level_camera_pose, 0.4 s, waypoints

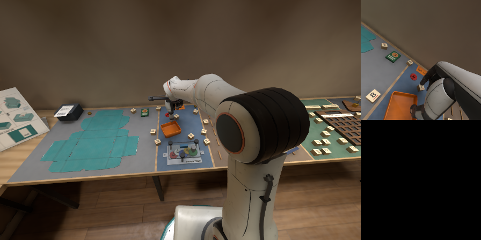R -57 560 630, -1 100 -2, -9 2 100, 45, tips 22 21 176, 21 112 177, 9 62 105, -14 57 93, -30 56 84. Base. Camera 1433, 0 69 72, 100 0 0
R486640407499600498491502600045t500500500i500500500m500500500r500500500l500500500 B500500500

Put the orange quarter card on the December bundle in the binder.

R504643443499600500491500600045m500499500r500501499
